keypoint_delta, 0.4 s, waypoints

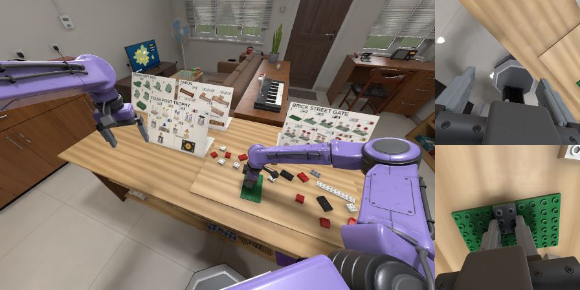R 161 638 383, 0 100 0, 30 0 95, 25. L -300 337 368, 0 100 0, 97 0 25, 94. Base. Camera 672, 0 70 71, 100 0 0

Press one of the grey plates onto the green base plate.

R500501500507499523492500474 L500501503500501499500501499 B500500500
